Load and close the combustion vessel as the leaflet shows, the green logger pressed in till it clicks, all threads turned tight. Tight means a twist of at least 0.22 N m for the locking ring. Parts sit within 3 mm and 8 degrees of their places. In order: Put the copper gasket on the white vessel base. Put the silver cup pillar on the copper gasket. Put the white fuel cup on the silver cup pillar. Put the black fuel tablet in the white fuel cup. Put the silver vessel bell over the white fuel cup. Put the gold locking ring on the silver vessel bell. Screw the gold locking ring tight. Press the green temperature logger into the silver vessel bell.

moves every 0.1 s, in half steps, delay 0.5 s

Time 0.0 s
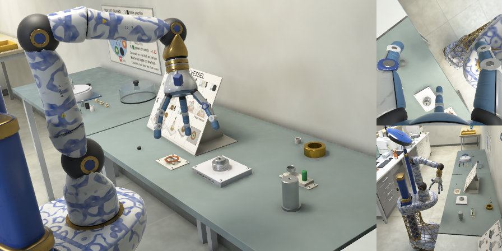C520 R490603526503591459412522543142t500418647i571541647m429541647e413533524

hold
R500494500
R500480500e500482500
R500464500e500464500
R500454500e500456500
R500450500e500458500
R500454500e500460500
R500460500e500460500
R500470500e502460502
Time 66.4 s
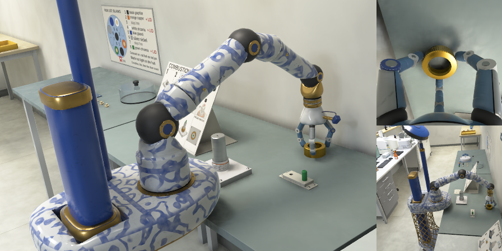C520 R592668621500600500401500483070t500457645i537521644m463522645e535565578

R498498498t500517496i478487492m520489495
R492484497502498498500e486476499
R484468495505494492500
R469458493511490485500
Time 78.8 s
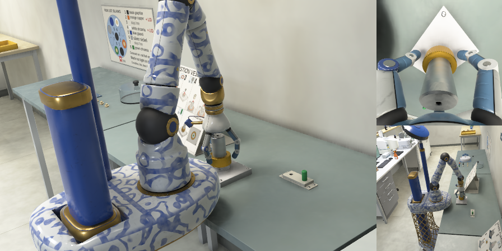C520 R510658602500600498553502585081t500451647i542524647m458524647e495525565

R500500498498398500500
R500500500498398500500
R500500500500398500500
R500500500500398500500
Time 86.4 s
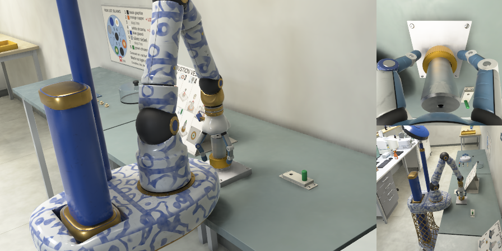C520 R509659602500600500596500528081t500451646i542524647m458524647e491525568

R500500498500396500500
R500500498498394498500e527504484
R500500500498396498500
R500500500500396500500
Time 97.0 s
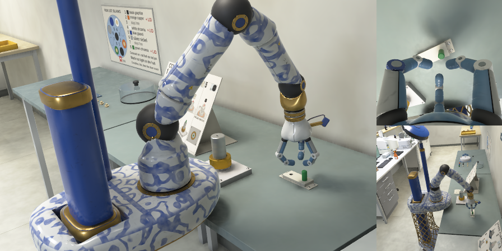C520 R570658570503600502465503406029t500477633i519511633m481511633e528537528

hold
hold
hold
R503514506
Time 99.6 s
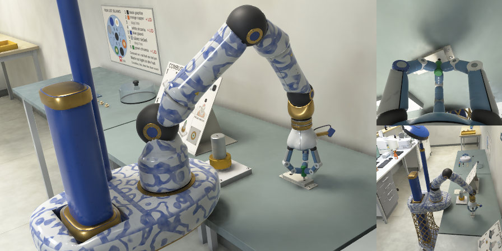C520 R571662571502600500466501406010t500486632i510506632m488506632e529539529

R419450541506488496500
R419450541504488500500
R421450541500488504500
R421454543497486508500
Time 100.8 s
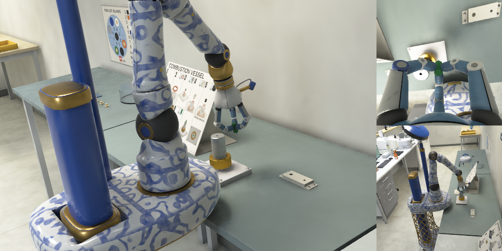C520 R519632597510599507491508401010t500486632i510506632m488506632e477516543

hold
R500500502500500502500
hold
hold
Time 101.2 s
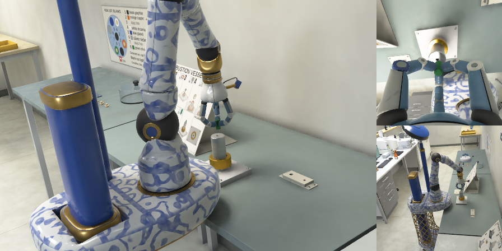C520 R510632602501600501495501400010t500486632i510506632m488506632e490518541

Rt500508495m513494490
hold
hold
R502506498t500512492i483489485m518491485
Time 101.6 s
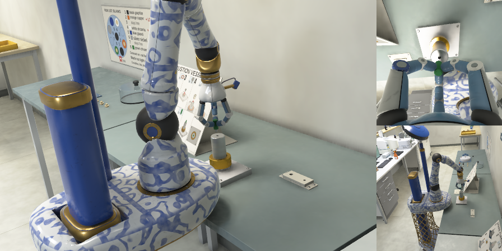C520 R509632602500600500496500400010t500486632i510506632m488506632e491518541

R504514498t500513491i482489484m519490484
R504514498i482489483m520490483
R502512500
R500510500
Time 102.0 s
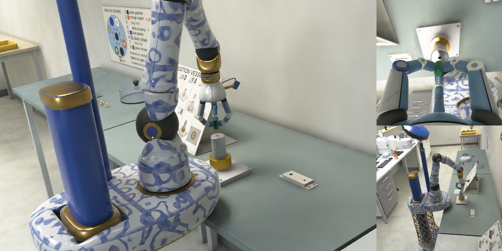C520 R509632602500600500496500400010t500486632i510506632m488506632e491518541

R500510500
R500512498
R500512500
R500510500e504502506
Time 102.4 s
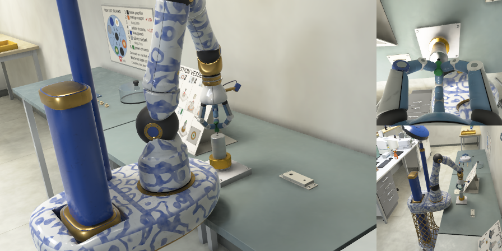C520 R510634602500600500496500400010t500486632i510506632m488506632e495519541

R500510500e499500508
R500516500e501502510
R500518500e505504510
Rt500514491i481489484m519489484e507504507
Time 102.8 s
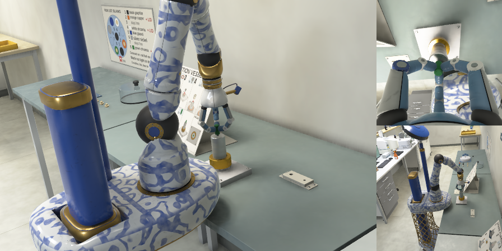C520 R510637602500600500496500400010t500486632i511506632m489506632e498520542

hold
R500508498
R500502498
R500498498
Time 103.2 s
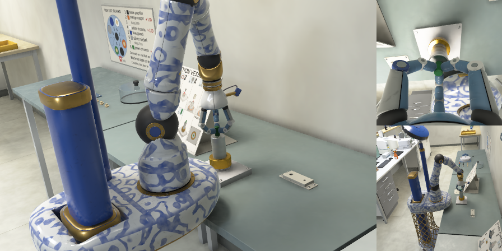C520 R510638602500600500496500400011t500486631i511506631m488507631e497520544

R500494500
R500492500
R500492500
hold
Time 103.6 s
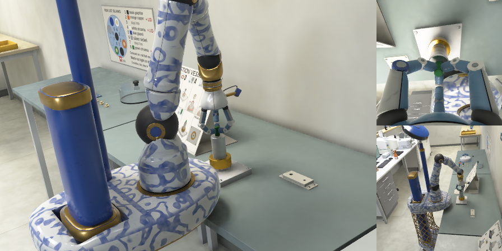C520 R510638602500600500496500400011t500486631i511506631m488507631e496520544

hold
hold
R500496500t500507495i489494492m511494492
R500500500t500500499i499500500m501500500
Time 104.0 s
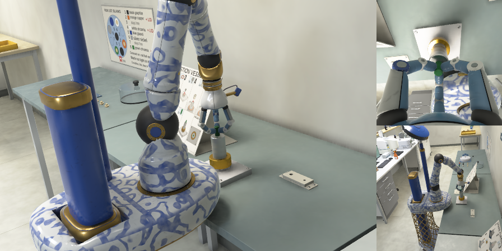C520 R510637602500600500496500400010t500486632i510506632m488506632e495520543

Rt500499500i501500500m499500500
Rt500498500i502501500m498501500
Rt500498500
Rt500497500i502501500m498501500
Rt500493500i508505500m493504500
Rt500495500m494504500
hold
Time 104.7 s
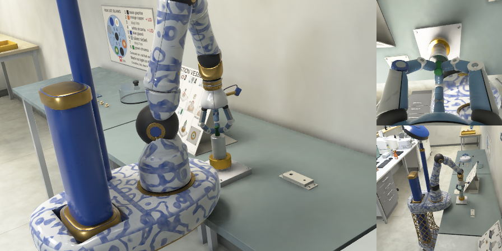C520 R510637602500600500496500400015t500483632i512507633m487507632e495520543

Ri502501500
hold
Re490496505
Re483496508
R500496500
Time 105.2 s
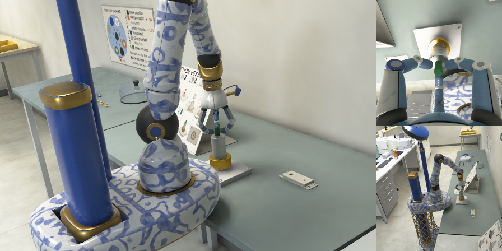C520 R510637602500600500496500400028t500477632i519511633m481511632e495520543

R500480500e468492499
R502460498502500500500
R500448500506500497500
R500446500511500493500
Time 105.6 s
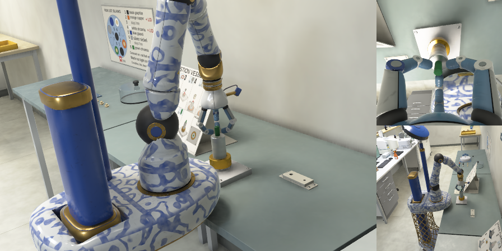C520 R510637602500600500496500400029t500477632i520512633m480511632e494519544

R502444504519500488500
R503442506523500486500
R503440506525500484500e392518481
R504444506525500486500e425516462
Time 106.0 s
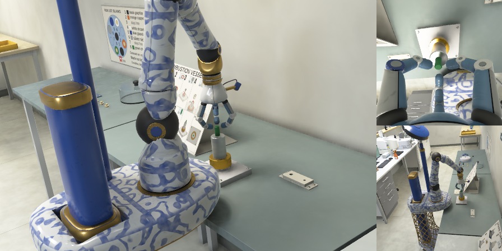C520 R510630602501600503496503400029t500477632i520511633m480511632e481517543

R502452504523500488500e452512460
R502462504517500490500e471508462
R502474502511500493500e484506473
R502484502508500495500
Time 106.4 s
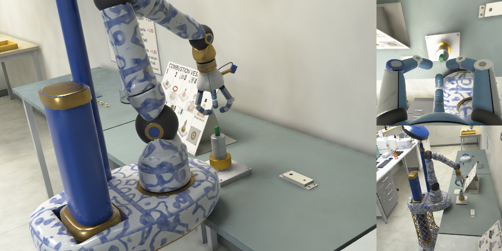C520 R511617604512597519497520402029t500477632i520511633m480511632e450519543

R502492502
R500498500
hold
hold
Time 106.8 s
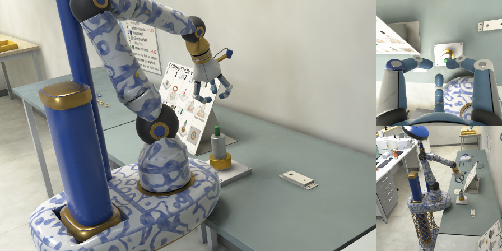C520 R512608605519593532499533406029t500477632i520511633m480511632e442521535

hold
hold
hold
hold
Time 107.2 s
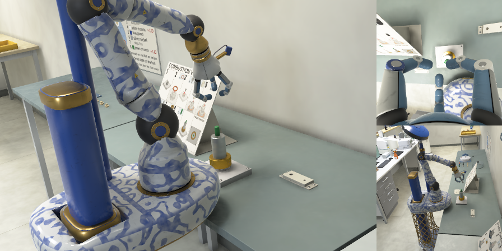C520 R512607605520592534499535406029t500477632i520511633m480511632e441522534

hold
hold
hold
hold
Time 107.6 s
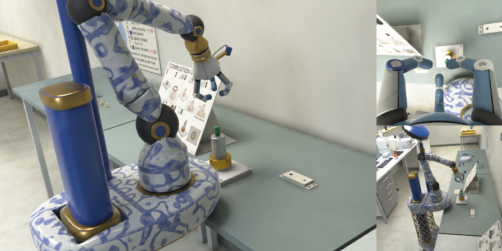C520 R512607605520592534499535406029t500477632i520511633m480511632e441522534

hold
hold
hold
hold
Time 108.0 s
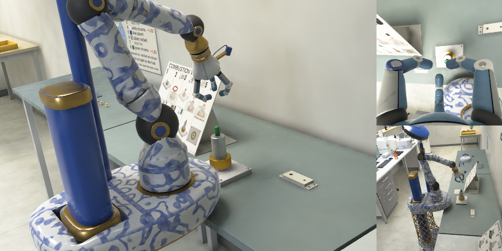C520 R512607605520592534499535406029t500477632i520511633m480511632e441522534

done
